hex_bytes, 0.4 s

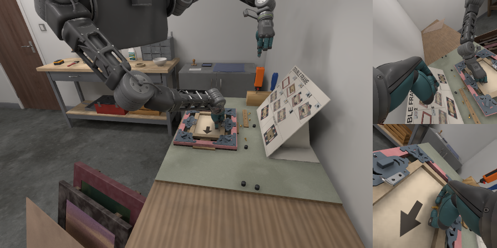R 135 534 849, 13 99 -3, 20 0 98, 11, tips 17 29 106, 18 65 107, 6 43 74, -10 40 66. L 320 198 908, -1 100 0, 11 0 99, 0, tips 21 -44 80, 17 -48 125, 6 -44 75, -10 -40 66. Base. Camera 1392, -2 52 86, 100 5 0

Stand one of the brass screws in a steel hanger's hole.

800800800800800800F7B7FB8427FF80D7B97F9800800800800800800800800800800800800FFF800800800800800800800800800800800800800800800
